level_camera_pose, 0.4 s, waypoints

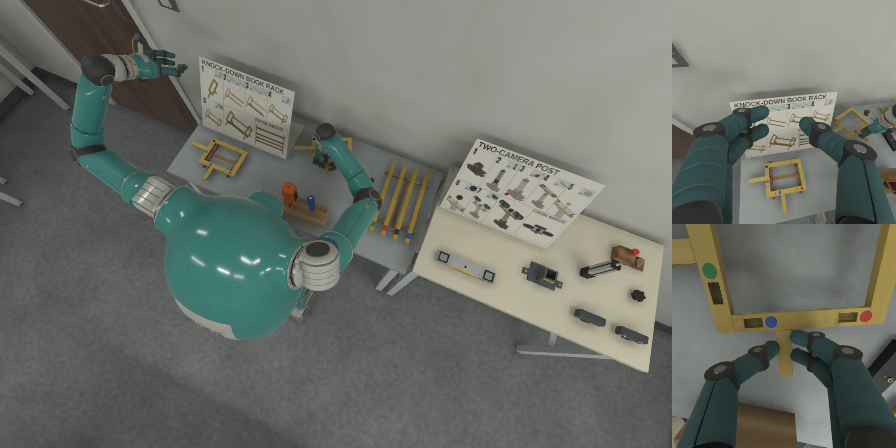R -29 1241 693, 0 100 0, 100 0 -1, 10, tips 0 -13 144, 12 14 146, -12 14 146. L -479 803 799, 47 57 67, 82 0 -57, 33, tips 0 26 145, 12 -24 147, -12 -24 147. Base. Camera 1295, 1 94 33, 100 -1 0
R493810423500600500600500499010t500500500i500500500m500500500 L380701450547557567582500443033t500500500i500500500m500500500 B500500500

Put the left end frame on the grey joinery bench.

R489810419499600500596501528000t500530481i500475488m500475488 L380701450547557567582500443034
